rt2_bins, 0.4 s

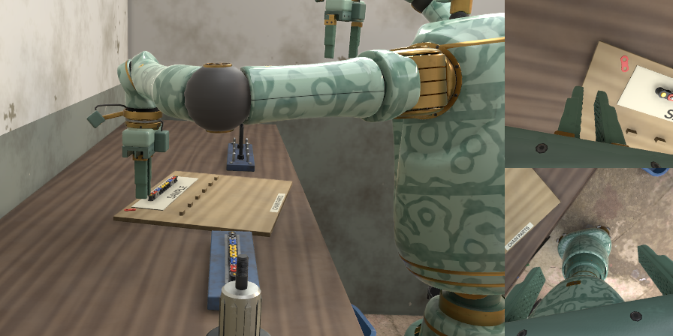R 394 -118 1171, 0 0 -100, 0 -100 0, 110. L 515 396 913, 0 0 -100, 54 -84 0, 15. Camera -229 1091 1205, 57 -79 -23, -81 -59 5

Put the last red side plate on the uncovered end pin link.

0 128 128 128 128 128 128 0 164 123 123 128 128 186 220
